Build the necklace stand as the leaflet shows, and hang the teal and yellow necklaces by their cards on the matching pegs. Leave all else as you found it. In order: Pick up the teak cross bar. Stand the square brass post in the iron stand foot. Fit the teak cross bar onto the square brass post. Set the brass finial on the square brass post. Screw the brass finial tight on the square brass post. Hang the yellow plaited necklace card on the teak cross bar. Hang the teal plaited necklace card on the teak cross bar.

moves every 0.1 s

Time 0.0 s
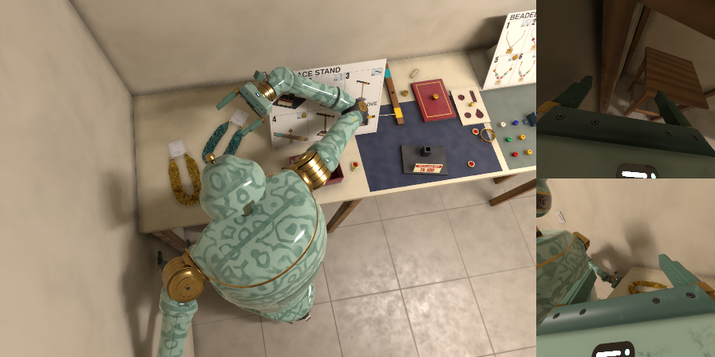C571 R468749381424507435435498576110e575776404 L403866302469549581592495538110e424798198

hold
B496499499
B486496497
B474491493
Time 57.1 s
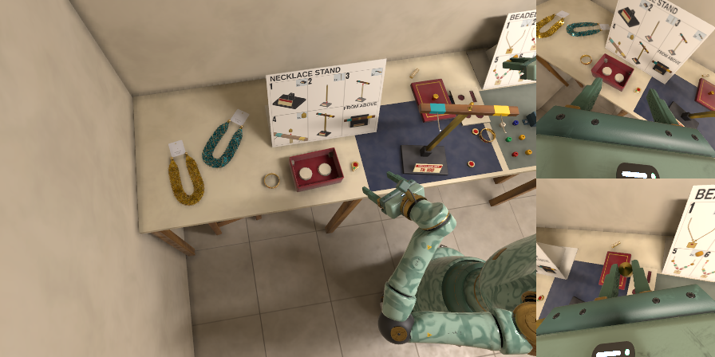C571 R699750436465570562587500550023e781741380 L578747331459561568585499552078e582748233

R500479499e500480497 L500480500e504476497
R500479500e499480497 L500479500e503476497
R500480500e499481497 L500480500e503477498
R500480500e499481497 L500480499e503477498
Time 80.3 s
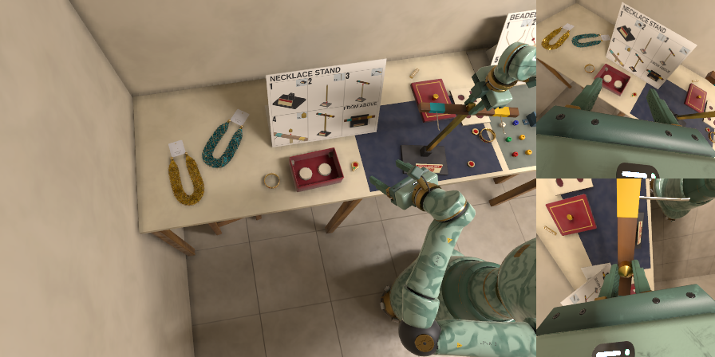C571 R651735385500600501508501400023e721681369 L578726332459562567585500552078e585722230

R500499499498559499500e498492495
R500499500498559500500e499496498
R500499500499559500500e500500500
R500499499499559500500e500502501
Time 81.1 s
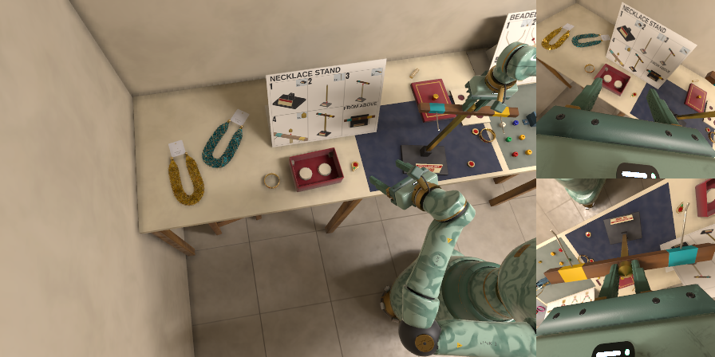C571 R650735385500600501400500501023e720679367 L578726332459562567585500552078e585722230

R501499500499534500500
R500499500500512501500
hold
hold
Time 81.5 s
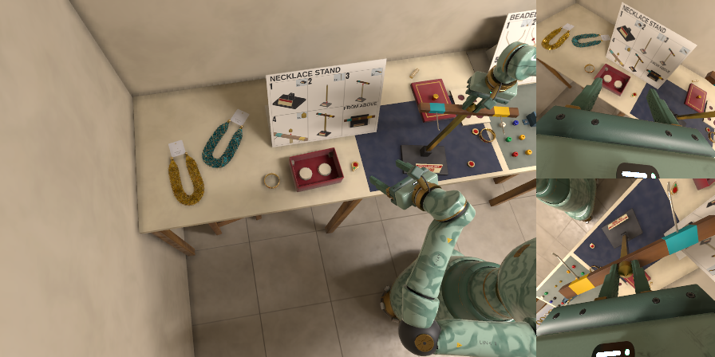C571 R651735385500600500405500531023e721679368 L578726332459562567585500552078e585722230

R500499500500500500500
R500499500500500500513
hold
hold
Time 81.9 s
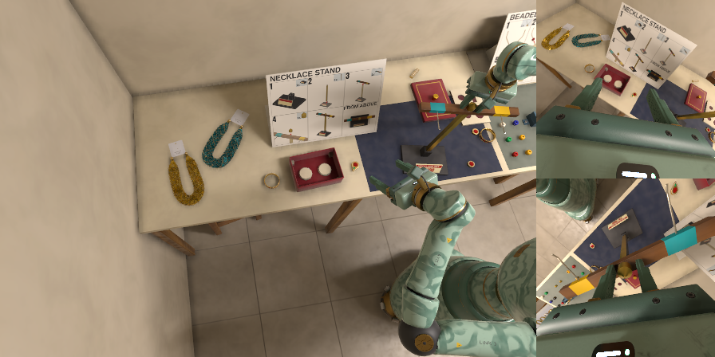C571 R650735385500600500405500531036e720679368 L578726332459562567585500552078e585722230

hold
R501500500500496500500
R501500500500476500500
R501500500501454501500
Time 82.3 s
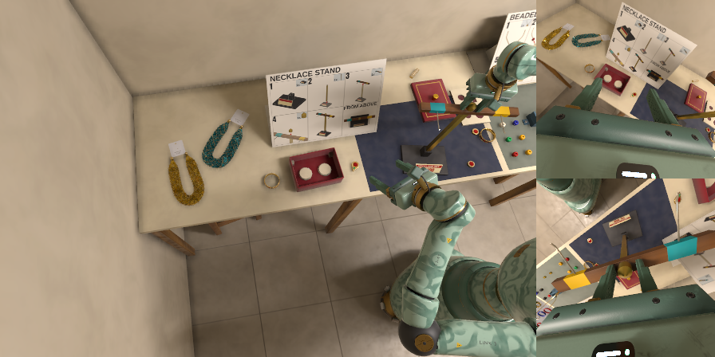C571 R650735385500600500400500507036e721680368 L578726332459562567585500552078e585722230

R501500500501443501500
R501499500501441500500
R500499500501441500500
R500500500501441500500
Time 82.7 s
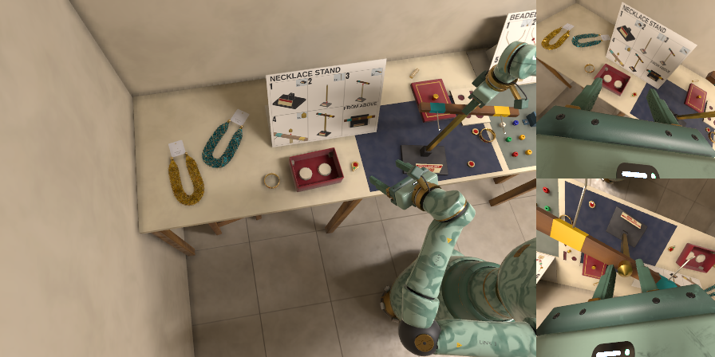C571 R650735385500600500432500427036e721687371 L578726332459562567585500552078e585722230

R501500500501441500500
R501500500501442501500
R501500499501442501500
R501500499501441500500
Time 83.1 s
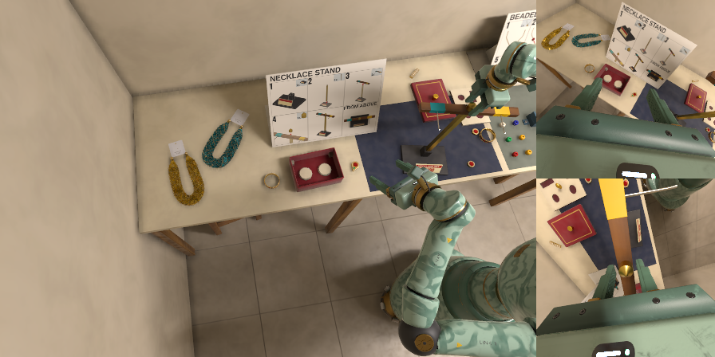C571 R651735385500600500513500401036e721694372 L578726332459562567585500552078e585722230

R500500500501441500500
R500500499501441500500
R501500500501441501500
R501500500501442501500
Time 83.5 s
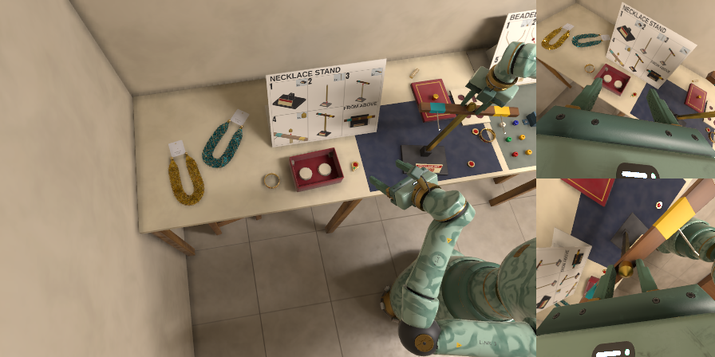C571 R651735385500600500585500448036e719700372 L578726332459562567585500552078e585722230

R501500500501442501500
R500500499501441501500
R500499499502441501500e498505499
R501499500502441501500e500497501
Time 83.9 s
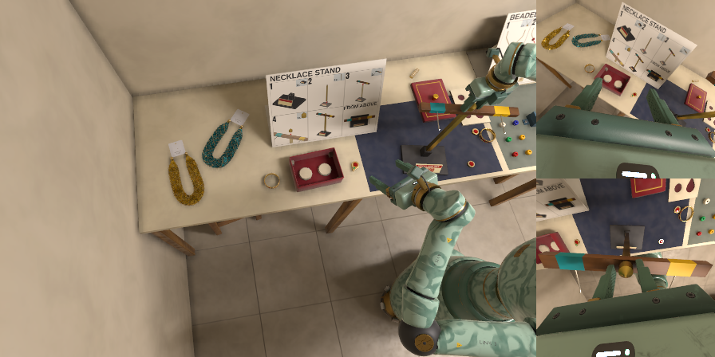C571 R650735385500600500598500522036e717705372 L578726332459562567585500552078e585722230

R501499500501441500500e501499499
R501500500501442500500e500499500
R500500500501441501500e500500500
R500500500501441501500e500501500
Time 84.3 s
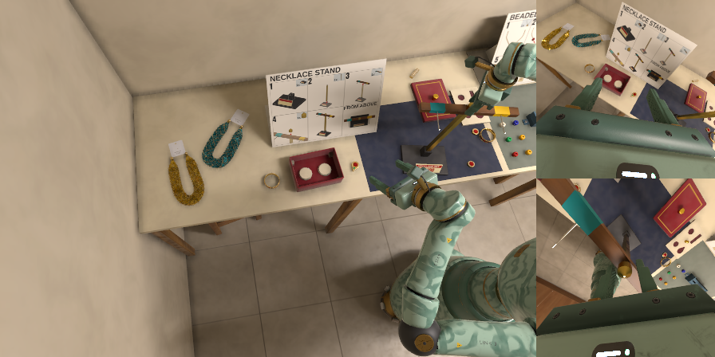C571 R650735385500600500535500594036e717704372 L578726332459562567585500552078e585722230

R500499499501441501500e500499500
R501499499501445501464
R501499500500466501500
R501500500500488500500
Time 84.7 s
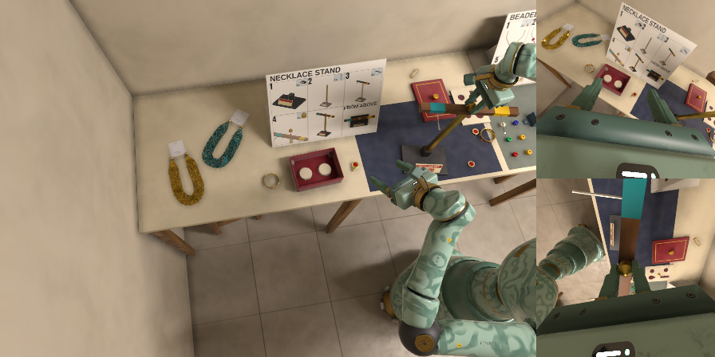C571 R651735385500600500472500596023e717706372 L578726332459562567585500552078e585722230

hold
R500500499500504500500
R500500499500525500500
R500500500499547499500
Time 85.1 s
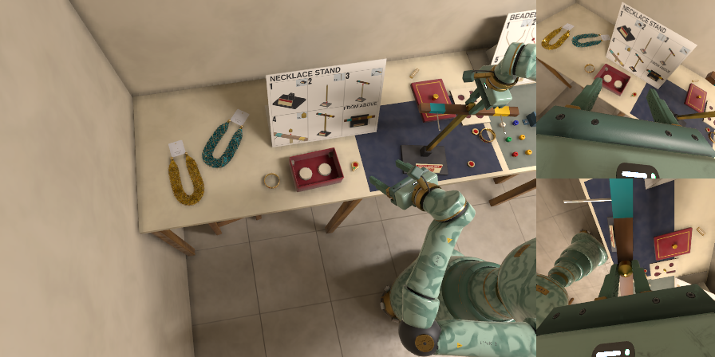C571 R650735385500600501496499600023e718705372 L578726332459562567585500552078e585722230

R500500500499557499500
R500500499499559500500
R500500499499559500500
R500500500499559500500
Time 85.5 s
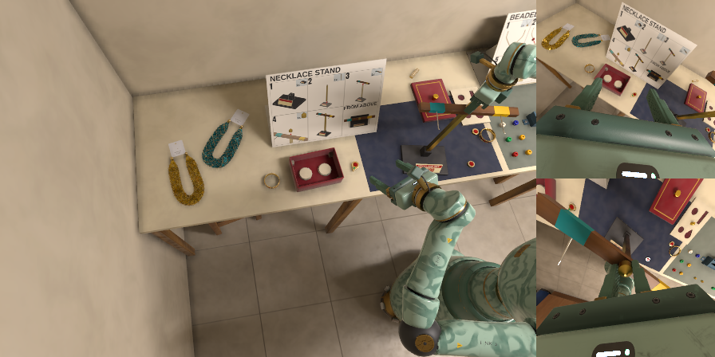C571 R650735385500600501575500566023e720698372 L578726332459562567585500552078e585722230

R500500500499559499500
R500500499498558499500
R500500499499558500500
R500500500499559500500
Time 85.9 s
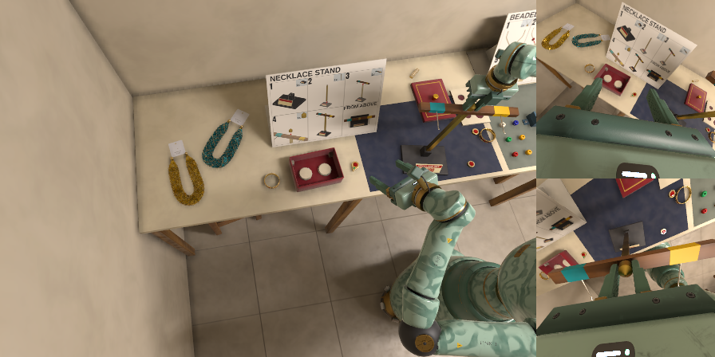C571 R650735385500600501599500484023e721692372 L578726332459562567585500552078e585722230

R500500500499559500500e501481496
R500500499499559500500
R500500499499559499500
R500499500499558499500
